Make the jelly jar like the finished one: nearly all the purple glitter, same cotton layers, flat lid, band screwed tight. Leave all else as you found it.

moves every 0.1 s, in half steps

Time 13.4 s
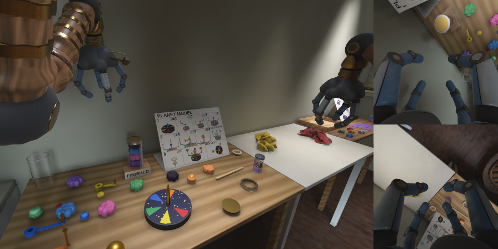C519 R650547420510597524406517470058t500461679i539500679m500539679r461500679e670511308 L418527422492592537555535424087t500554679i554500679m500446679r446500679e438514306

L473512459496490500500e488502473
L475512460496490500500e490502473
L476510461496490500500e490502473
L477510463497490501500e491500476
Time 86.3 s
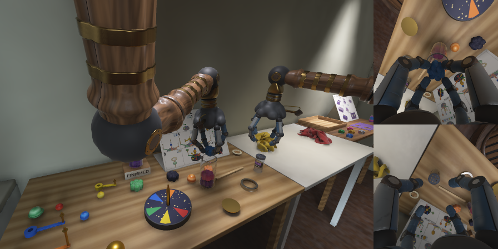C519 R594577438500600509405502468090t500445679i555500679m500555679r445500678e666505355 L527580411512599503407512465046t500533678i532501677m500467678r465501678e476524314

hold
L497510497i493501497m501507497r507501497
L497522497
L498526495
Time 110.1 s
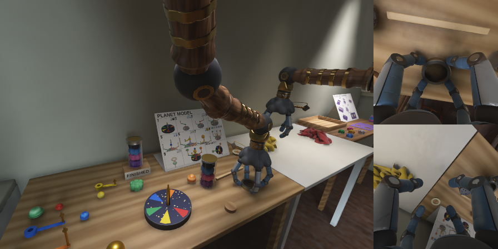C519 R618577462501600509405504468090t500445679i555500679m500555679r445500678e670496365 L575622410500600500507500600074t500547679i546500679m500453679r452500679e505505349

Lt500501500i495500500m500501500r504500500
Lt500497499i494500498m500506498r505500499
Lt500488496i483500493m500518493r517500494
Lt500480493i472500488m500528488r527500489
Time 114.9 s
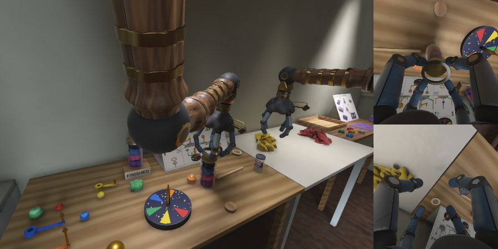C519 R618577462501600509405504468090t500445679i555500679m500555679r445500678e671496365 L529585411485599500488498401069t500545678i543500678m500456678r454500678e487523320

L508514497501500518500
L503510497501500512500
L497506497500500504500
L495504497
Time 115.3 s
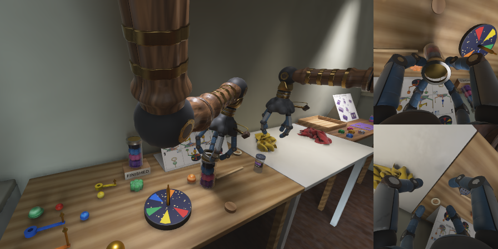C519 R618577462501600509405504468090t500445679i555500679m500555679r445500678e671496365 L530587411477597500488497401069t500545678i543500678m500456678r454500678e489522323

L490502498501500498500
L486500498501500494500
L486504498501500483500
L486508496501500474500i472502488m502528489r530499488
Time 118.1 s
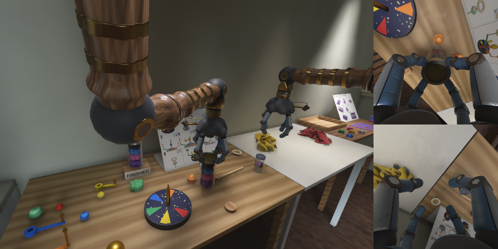C519 R618577461501600509405504468090t500445679i555500679m500555679r445500678e670496365 L527590411500600500437499578069t500545678i544500678m500456678r455501678e472520322

L500506496498592499500
L500506496498592499500
L498506495500590500500
L498506495500574500500
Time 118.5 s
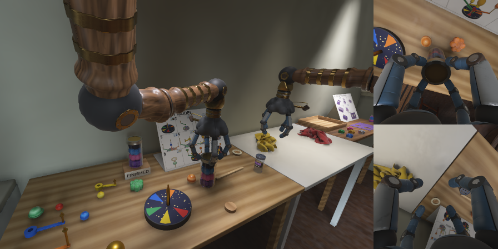C519 R618577462501600509405504468090t500445679i555500679m500555679r445500678e670496365 L527591411500600501500499600069t500545678i544500678m500456678r455501678e464517327

L498506495498552499500
L498506495498528499500
hold
hold
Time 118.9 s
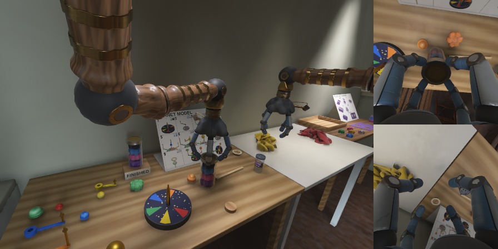C519 R618577461501600509405504468090t500445679i555500679m500555679r445500678e670496365 L527591411500600500517500598069t500545678i544500678m500456678r455501678e462515329

hold
hold
hold
hold
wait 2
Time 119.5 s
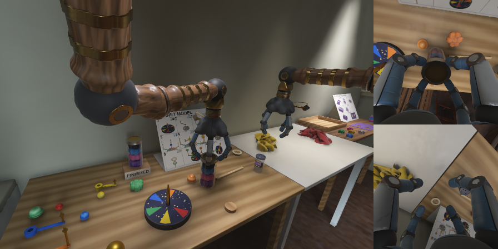C519 R618577461501600509405504468090t500445679i555500679m500555679r445500678e670496365 L527591411500600500517500598069t500545678i544500678m500456678r455501678e462515329

R492490494499508513500t500501500i498500500m500498500r502500500 L500478496t500479491m501528489r529499488
R482480487496518527500t500504499i493500499m500493499r506500499 L499452497501496498500
R472470479493528543500t500501500i498500500m500498500r501500500e490536454 L502438505502472492500
R467462476492534556500i501500500m500501500e482548439 L506438511501446483500
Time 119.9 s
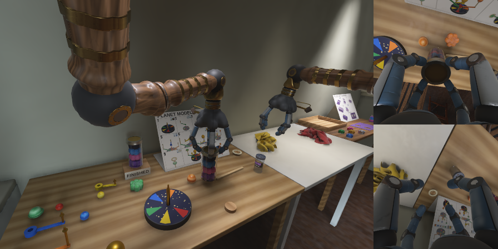C519 R614573459483598507403484481083t500448678i551500678m500551678r448500678e670500359 L527583412503600501508499600069t500545678i544500678m500456679r455500678e461515328

R462460474489538561500 L508448517500428476500
R460460473484538563500 L506456520501418474500
R459462475480534563500 L506458520498414471500
R459464475477530564500 L507456523496414470500
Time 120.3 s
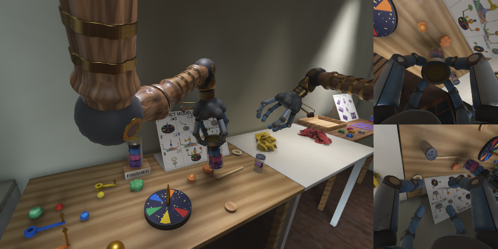C519 R603563453437578508424437514087t500447679i553500679m500553679r446500678e664511345 L530571418523597509442506581069t500545678i544500678m500456679r455500678e466520320

R457464474473528564500 L505456522493416468500
R457464474466524564500e448532483 L504454520488418464500
R457464474464518565500 L504450520484418462500
R454464475461514566500 L502448521480420462500
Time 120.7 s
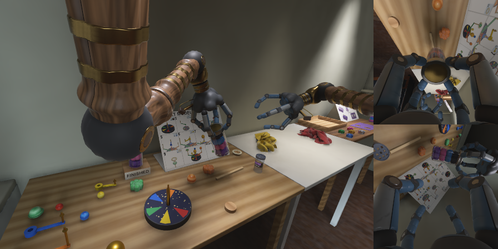C519 R593553448409541506465417544087t500447679i553500679m500553679r446500678e653518340 L532560423539590519410533529069t500545678i544500678m500456679r455500678e472524314

R454466475459510565500 L502446521472424461500e500500504
R453466472458506562500 L500446520464428459500
R453466474456500561500 L496444522456432458500
R453464474458494562500 L496444522450438455500
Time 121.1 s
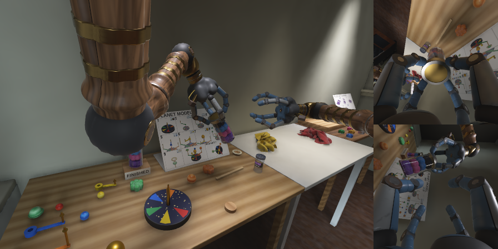C519 R583544443400497503504429571087t500447679i553500679m500553679r446500678e643523339 L533548429555581519426558466069t500545678i544500678m500456679r455500678e472523317

R453468474459490560500e477502520 L494444522445442457500
R456470475462488555500e485500519 L494442522439448456500
R468476479471490544500e490500517 L494440522436452457500
R477484483481492531500e490500513 L493438521432454462500
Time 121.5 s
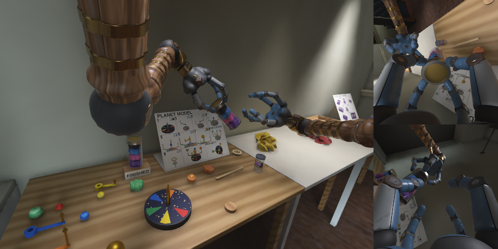C519 R575537439408462502521454587087t500447679i553500679m500553679r446500678e639524341 L532535434573568509468545417069t500545678i544500678m500456679r455500678e470518326

R487490490491496516500 L491436520428456465500
L490436517425460466500
L491440516431466468500
L492446514438470472500
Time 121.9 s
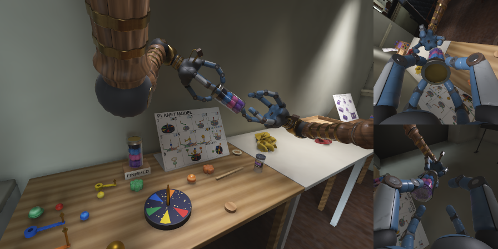C519 R574537439409458502521458588087t500447679i553500679m500553679r446500678e637524341 L531523438585553500499503400069t500545678i544500678m500456679r455500678e468512336

L493460510453478478500
L496474505471486487500m500529488r529501488
L497486501486494492500
hold
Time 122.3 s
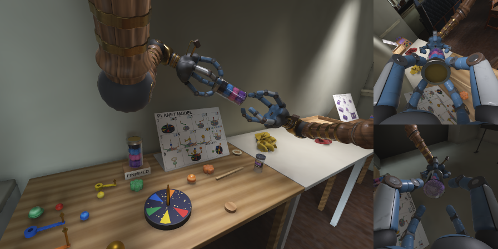C519 R574537439409458502521458588087t500447679i553500679m500553679r446500678e637524341 L531517440590543498509476403069t500545678i544500678m500456679r455500678e468510339

hold
hold
hold
hold
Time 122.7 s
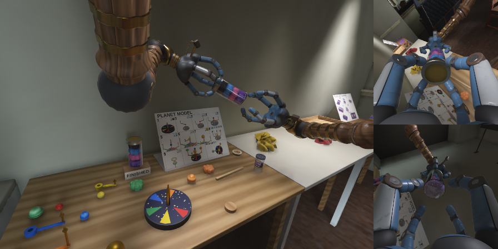C519 R574537439409458502521458588087t500447679i553500679m500553679r446500678e637524341 L531517440590543498509476403069t500545678i544500678m500456679r455500678e468510339

R498498495
hold
L498496495
R497496497
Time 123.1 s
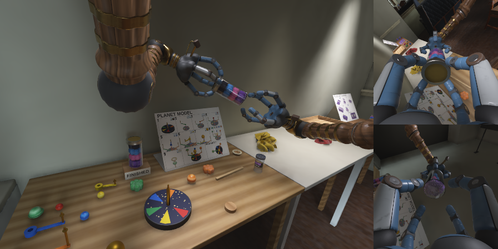C519 R574537439409458502521458588087t500447679i553500679m500553679r446500678e637524341 L531517440590543498509476403069t500545678i544500678m500456679r455500678e468511339

hold
hold
hold
hold
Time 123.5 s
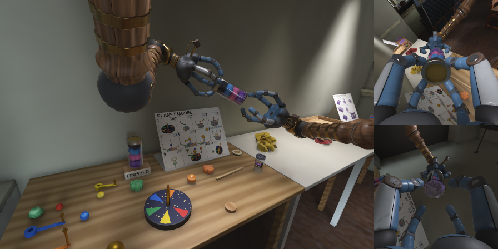C519 R574537439409458502521457588087t500447679i553500679m500553679r446500678e637524341 L531517440590543498509476403069t500545678i544500678m500456679r455500678e468511339

R480490495
R460484495499500502500
R452480495
R451476497t500502500i498500500m500498500r502500500
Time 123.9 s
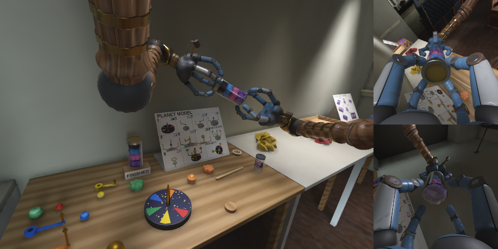C519 R566533439410457502521458588087t500447679i553500679m500553679r446500678e634525340 L531517440590543498509476403069t500545678i544500678m500456679r455500678e468511339

R457478498t500504500i496500500m500496500r504500500
R466482498t500504500i496500500m500496500
R480490495t500504500i496500500m500496500r504500500
R494496495t500504500i496500500m500496500r504500500
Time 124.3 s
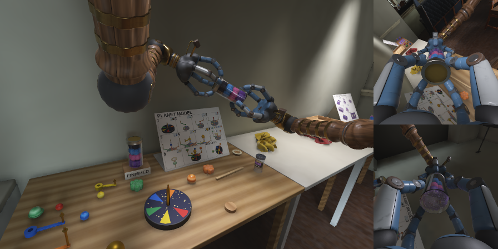C519 R560531439410457502522458588077t500452679i549500678m500549678r451500678e632526339 L531517440590543498509476403069t500545678i544500678m500456679r455500678e468511339

Rt500504500i496500500m500496500r504500500
Rt500504500i496500500m500496500r504500500
Rt500504500i496500500m500496500r504500500
Rt500504500i496500500m500496500r504500500
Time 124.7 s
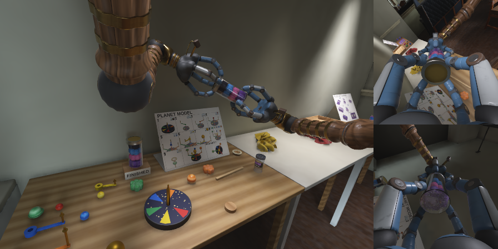C519 R560531439410457502522458588069t500456679i545500678m500544678r455500678e632526339 L531517440590543498509476403069t500545678i544500678m500456679r455500678e468511339

Rt500499500i496500500m500496500r504500500
Ri496500500m500496500r499500500 Lt500480492i471500488
Ri496500500m500501500
Rt500506499i494500498m500494498r507501498
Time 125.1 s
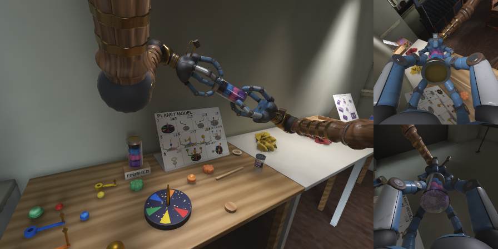C519 R560531439410457502522458588068t500455679i541500679m500543679r455499679e632526339 L531517440590543498509476403069t500545678i544500678m500456679r455500678e468511339

Rt500514496i484500494m500483494r519501494
Rt500520492i475500488m500473488r529500488
Rt500519492i474500488m500473488r528500488
hold
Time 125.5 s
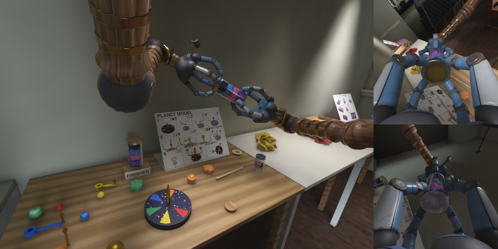C519 R560531439410457502522458588063t500458678i540500678m500541678r457500678e632526339 L531517440590543498509476403069t500545678i544500678m500456679r455500678e468511339

R499498497496500500500 L497498497503502497500
R499498497480492500500 L497498497519508498500
R500496496462482500500 L497496497540518499500
R500496496440470501500 L499496497563530498500i471502487m501530487e489494504
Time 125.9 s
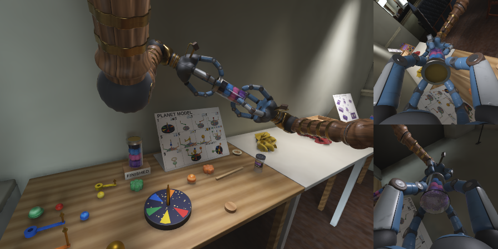C519 R560530439410457502512478597063t500459678i540500678m501541678r457501678e633526338 L531517440591542498499498400069t500545678i543499678m499456679r455500678e468511339

R499498497422464502500 L499498497579536497500
R499498497415460503500 L497498497583538496500
R498498495415460503500 L497496497585540497500
R498498495416460501500 L499496497587540498500
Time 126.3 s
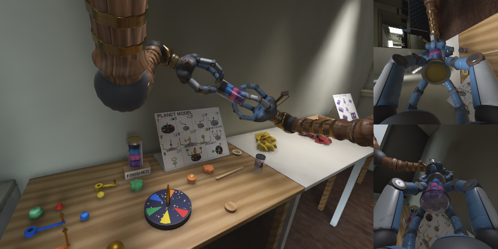C519 R560530439410457502482542589063t500459678i540500678m501541678r457501678e639524340 L531517440591542497471558424069t500545678i543500678m499456679r455501678e467510339

R500498496416460501500 L499496497587538498500
R500496496416460501500i474502488m498473488r527498488 L499496497585538497500
R498498495416460501500 L497498497585538497500
R498498495416460501500 L497498497585538497500
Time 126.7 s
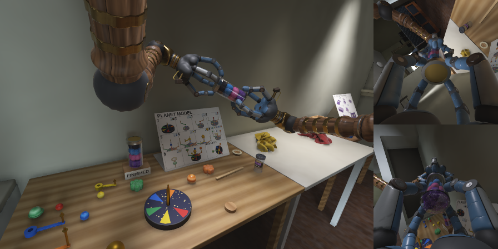C519 R560530439410457502461584536063t500459678i540500678m501541678r457500678e647520343 L531517439591542497458590486069t500545678i543500678m499456679r455501678e466510339

R498498495416460501500 L497496497587538498500
R498496495418460502500 L496496498587536498500m502529488r529499488e488494501
R498498495418460502500 L496498498585536497500
R498498495416460501500e535470534 L497498497585538497500
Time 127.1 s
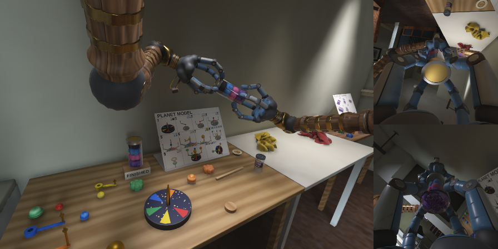C519 R559530439410457503459584466063t500459678i540500678m501541678r457500678e654515348 L531517439591542497467577555069t500545678i544500678m500456679r455500678e464509339

R498498495420462501500 L499496497582536498500
R498498495436468501500e509490515 L499496497567528498500
R498498495453476501500i474508488m492474488r526492489e489506499 L497496497547520498500i471509488m508529488r529492488
R498496495476486500500i474513489m486474489r524486490 L497496497527510499500i472515488m514528488r528486488
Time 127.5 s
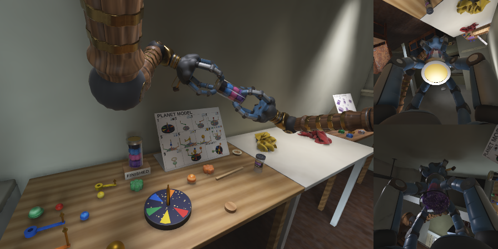C519 R559530439410457503468563429060t500459678i538491677m510539677r458511677e657513350 L532517439591542497480548585068t500545678i543492678m492457678r456508678e464510339

Ri477518490m483476489r526479489 Li472517488m515528488r528485488
R500498496i478520490m481477489r527476488 Li472518488m516528488r527484488
Ri479522490m480477489r527474487 L496498498i471519487m517528488r527483488
Rt501519492i479523490m479477489
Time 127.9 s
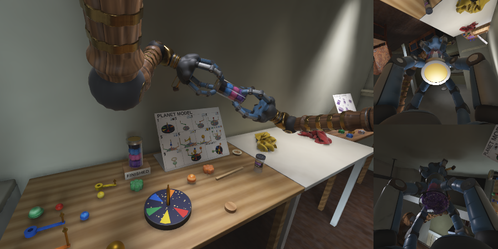C519 R559530439410457502469562428061t500458678i537495677m507538677r457509678e657513350 L531517439591542498481547586068t500545678i544497678m495457678r456504678e464510339

L496498498509502500500
Rt501521491i479509490m483479490r528478487
Rt501523491i481496492m489482492r526481488
Rt501524490i482491493m496484493r524481489 Lr524490490
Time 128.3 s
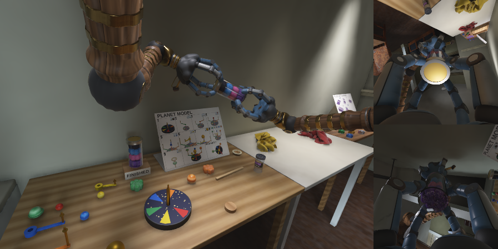C519 R559530439410457502469562428062t500453679i537512676m496535676r460504677e657513350 L531517440591541498481546587068t500545678i546500679m500457678r458500677e464510338

R499496497494498499500t501525490i482490493m497485494
Rt501522492i483493494m498488495r520485491
Rt500510497i492498497m498495498r508496497e492504503
R502498496t500501500i499502500m499501500r499500500
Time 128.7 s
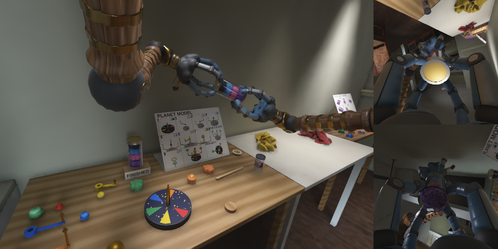C519 R559530439409458502470561427064t500452680i539510677m498535676r461505677e657514349 L531517440591541499480545587068t500545678i547502679m502457678r459498677e464510338

Rt500499500i500502499m498501500r498499500e488504503
Rt500498500i499502499m498500499r498499500 L498498495i466508485m504528488r520495492
Rt500497500i500501499m499500499r498499500 Li464503485m498528488r517499493
Rt500496500i504499500m499504500r496499500 Li464501485m495528489r516501494
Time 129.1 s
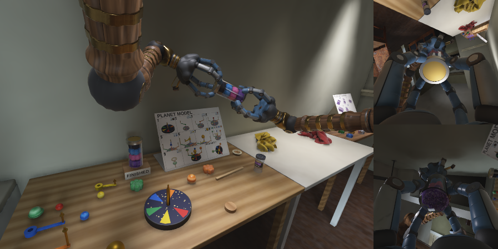C519 R559530439409458502470560426069t500450680i540512677m497539677r457504678e655514349 L531517440591542499481544588068t500545678i549506680m509457678r462494676e464510338

Rt500494499i513495501m501514501r489497501 Li464500484m495528488r516502493
Rt500497499i515491502m503516502r491497501
Ri510491502 Li465500485r518502492
Rt500501500i503494501m502504501r497498501
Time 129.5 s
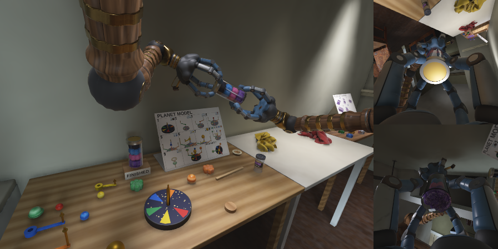C519 R560530439409458502470560426090t500445679i554503679m499555678r448501678e656514349 L531517440591542498481543588068t500545678i548504679m505457678r460497677e464510338

hold
R500498496i499498500r499499500e487508500 Li466500485r519502492
R517506497e477516492
R541514497e475520488 L497496497
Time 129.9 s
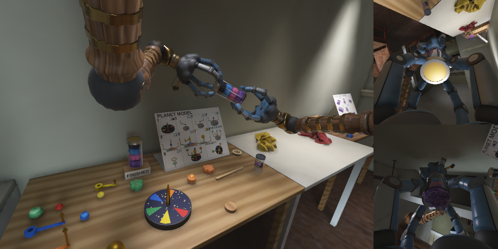C519 R561531439410457502470560426088t500446679i554500679m499554679r447500679e653516347 L531517440591542498481543588068t500545678i547503679m504457678r459498677e464510338

R557504495e480518482 L480490495500500500500
R560484494e486514478 L461484493501500503500t501480492i466500486r520502492
R546466495e488512479 L464514481501500516500
R527458495e488510483 L484560464501500536500
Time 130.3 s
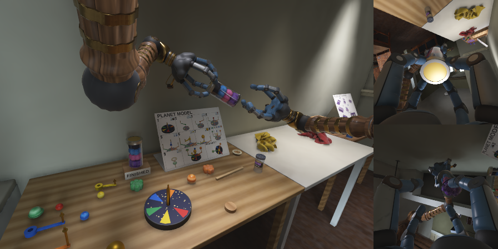C519 R573529439409458503470560426088t500446679i554500679m499554679r446500679e650519340 L525518438588548499478542588068t500545678i547502678m503457678r459499677e462510337

R513468495e490506493 L500588452500500548500t501480492i466499486m500528488r520503492
L508598449500502553500
L510602450502502554500
L510604450502502554500
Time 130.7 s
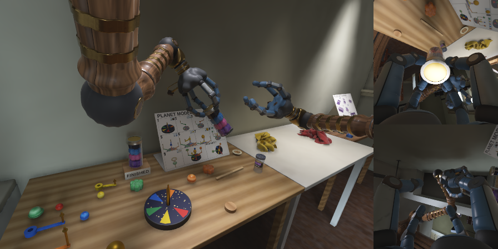C519 R575525438409458502470560426088t500446679i554500679m499554679r446500679e649520338 L525541428563578499464530589068t500545678i546501678m502457678r458500678e465515330

L510604450501500555500
L511604448501500555500
L511604448503500556500
L511606448503502556500t501479492i466500485r520502492
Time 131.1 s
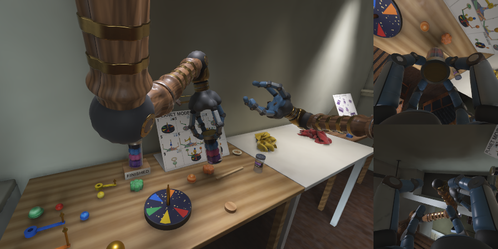C519 R575525438409458502470560426088t500446679i554500679m499554679r446500679e649520338 L526565417525597500455512589068t500545678i546501678m501457678r458500678e471520322

L509596456501502545500
L505582469501500531500
L501566483501500518500
L502550492
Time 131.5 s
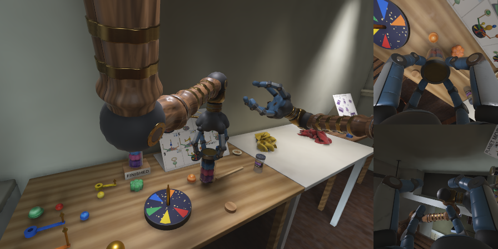C519 R575525438409458502470560426088t500446679i554500679m499554679r446500679e649520338 L527585411500600500454500589068t500545678i546500678m500457678r458500678e476523319

L499534497
L499520497
L498512495t501479491m504527488r519502492
L499506497
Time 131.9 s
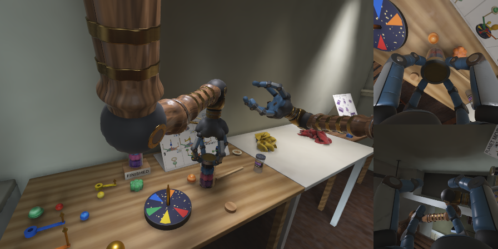C519 R575525438409458502470560426088t500446679i554500679m499554679r446500679e649520338 L527591411500600500454500589068t500545678i546500678m500457678r457500678e477523319

L499502497502500501500
hold
hold
hold
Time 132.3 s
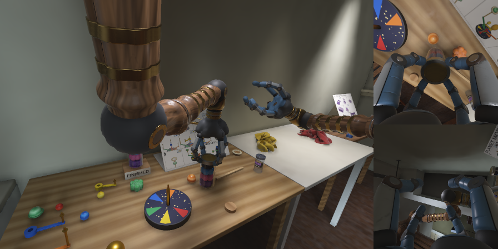C519 R575525438410458502470560426088t500446679i554500679m499554679r446500679e649520338 L527591411499600501454499589068t500545678i546500678m500457678r457500678e477523318

hold
hold
Lt501479491r518502493
Lt501479491
Lt501479491
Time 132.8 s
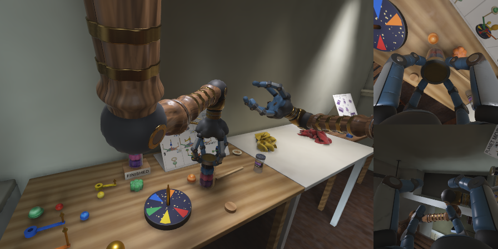C519 R575525438409458502470560426088t500446679i554500679m499554679r446500679e649520338 L527591411499600501454499589068t500545678i546500678m500457678r457500678e477523318

Lt501480492i468500486m504526489r517502494
L499500497t501490497i484500495m502513496r508501498
Lt500501500i500500501m500501500r501500500
L499500497499500502500i501500500m500499500r499500500
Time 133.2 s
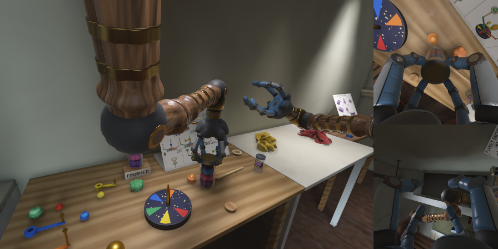C519 R575525438409458502470560426088t500446679i554500679m499554679r446500679e649520338 L527591411499600501454499589071t500547678i547500679m500456679r456500678e477523318

L499500497t500501500i501500500m500499500r499500500
Lt500501500i501500500m500498500r498500500
Lt500503500i503500500m500497500r497500500
Lt500510500i510500500m500488500r489500500
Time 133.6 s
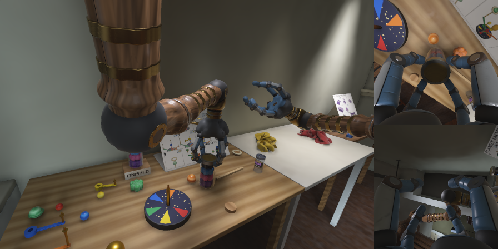C519 R575525438409458502470560426088t500446679i554500679m499554679r446500679e649520338 L527592411499600500454499589077t500550678i550500679m500453679r453500678e477523319

Lt500512500i511500500m500487500r487500500
Lt500508500
hold
hold
